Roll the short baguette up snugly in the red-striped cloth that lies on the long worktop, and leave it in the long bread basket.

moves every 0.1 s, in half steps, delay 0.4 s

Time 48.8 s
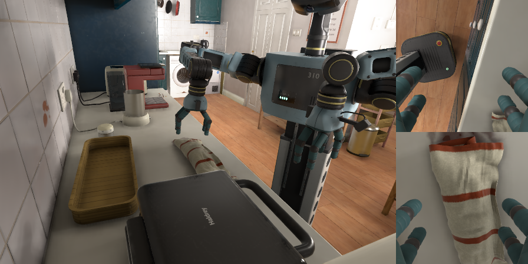C524 R496585441490599498596510527087t519448631i519552631m481552631r481448631e487525520 L583573380500600500421501438088t519552631i519448631m481448631r481552631e654504361

hold
hold
hold
hold
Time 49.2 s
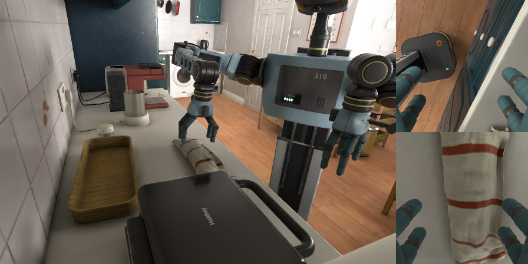C524 R500585431490599497593510535087t519448631i519552631m481552631r481448631e482525506 L592573378500600500427500431088t519552631i519448631m481448631r481552631e666504368

hold
hold
hold
R501502501t500499500i500501500m500502500r500499500
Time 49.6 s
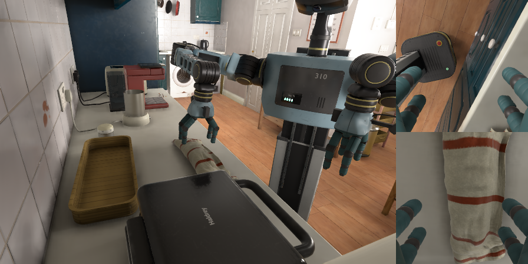C524 R499585431490599497593510535087t519448631i519552631m481552631r481448631e482525506 L592573378501600500427501431088t519552631i519448631m481448631r481552631e666504368

R503520503500498500500
R502542504500496500500
R502556504500494500500
R502560504i500499500m500499500r500501500
R501556501499496499500t500504501i500494501m500493501r500506501
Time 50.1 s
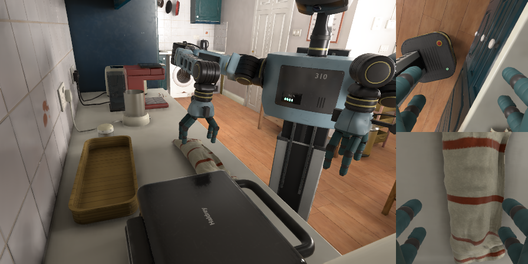C524 R500586431490599497593510535088t519448631i519552631m481552631r481448631e482526506 L592573378501600500427501431088t519552631i519448631m481448631r481552631e666504368

R501552501t500503500i500497500m500497500r500503500
R501548501i500497500m500496500r500503500e497522492
R501544501t500500499i500501499m500500499r500499499e497524492
R501530501t500502500i500496500m500495500r500504500e497520497
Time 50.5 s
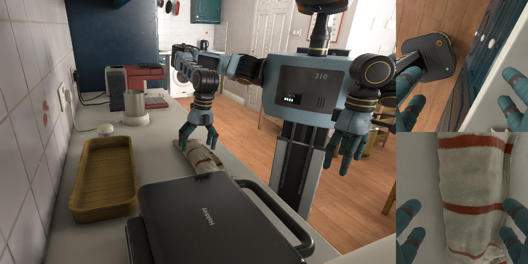C524 R500595431491599497592510538088t519447631i519552632m481553631r481448632e481528505 L592573378501600500427501431088t519552631i519448631m481448631r481552631e666504368

Rt500499500i500501500m500501500r500499500
Rt500499500i500501500r500499500
Rt500504500i500496500m500496500r500503500
Rt500504500i500496500m500496500
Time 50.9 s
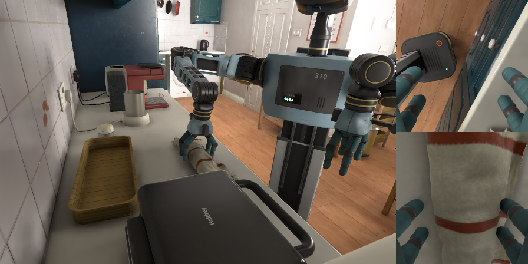C524 R500603431491600496592509539082t519450631i519549631m481549631r481451631e481531504 L592573378500600500427501431088t519552631i519448631m481448631r481552631e666504368

Rt500504500
Rt500504500i500496500m500496500r500503500
Rt500504500i500496500m500496500r500504500
Rt500504500m500496500
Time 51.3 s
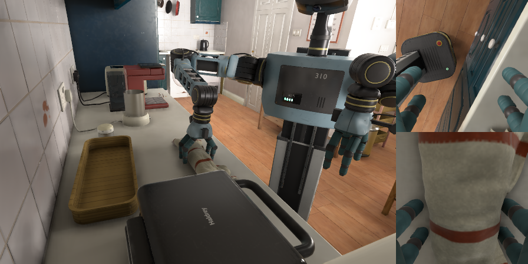C524 R499604431491600496592510539077t519453631i519547631m481546631r481453632e481532504 L592573378501600500427501431088t519552631i519448631m481448631r481552631e666504368

Rt500504500i500496500m500496500r500504500
Rt500504500i500496500m500496500r500504500
Rt500505500i500496500m500496500r500504500
Ri500496500m500495500r500504500
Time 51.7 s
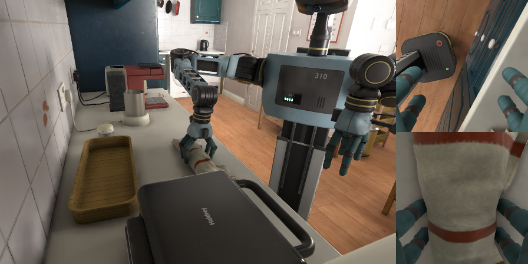C524 R500604431491600496592510539070t519457631i519544631m481543631r481457632e481532504 L592573378501600500427501431088t519552631i519448631m481448631r481552631e666504368

Rt500505500r500504500
Rr500504500
Rt500499500
Rr500504500
Ri500501500
Ri500501500m500501500
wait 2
Rr500504500
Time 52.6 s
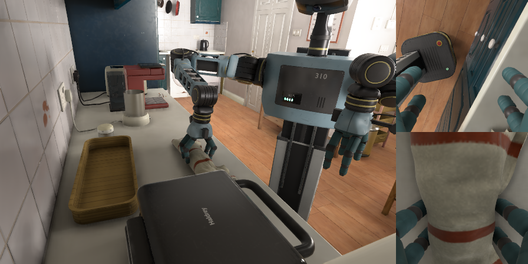C524 R499604431491600496592510539067t519459631i519543631m481541631r481461632e481532504 L592573378501600500427501431088t519552631i519448631m481448631r481552631e666504368

hold
Rm500501500
Ri500501500r500504500
hold
Rt500501500i500498500m500498500r500501499
Rt500505500i500492500m500492500r500506499
Rt500508499i500486499m500487499r500512498
R501496501t500509499i500484499m500485499r500515498
R497476500t500509499i500484499m500485499r500516498
R494452497t500510499m500484499
R491432498m500484498r500516497
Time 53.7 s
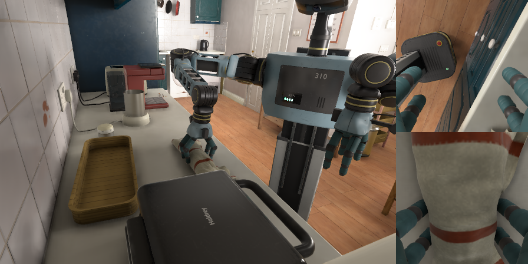C524 R499604431491600496592510539066t519461631i519543631m481542631r481463631e481532504 L592573378501600500427501431088t519552631i519448631m481448631r481552631e666504368

R491426498i500484498
R491424498
R491428498t500509499m500484498
R494448497
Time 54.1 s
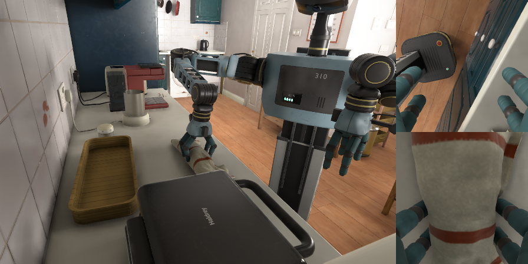C524 R499600431491600496592510539063t519462631i519542631m481541631r481464631e481531505 L592573378501600500427501431088t519552631i519448631m481448631r481552631e666504368

R499470499r500517498
Ri500484499
R501496501
hold
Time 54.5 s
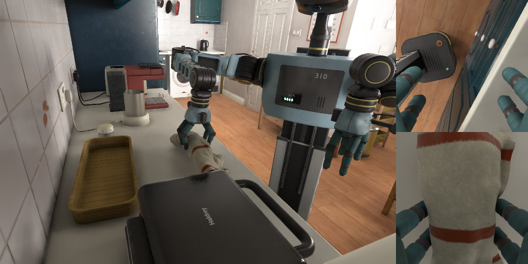C524 R497588431491600496592510539062t519463631i519541631m481540631r481463631e482529507 L592573378501600500427501431088t519552631i519448631m481448631r481552631e666504368

hold
hold
hold
R501500499
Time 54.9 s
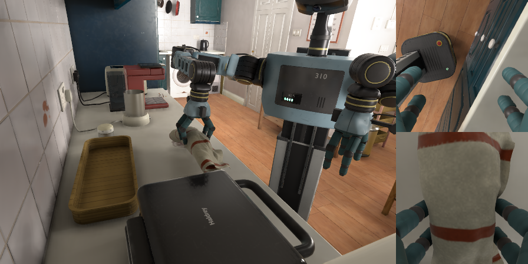C524 R497585430491600496592510539062t519463631i519541631m481540631r481464631e482529506 L592573378501600500427501431088t519552631i519448631m481448631r481552631e666504368

hold
hold
R501498501
hold
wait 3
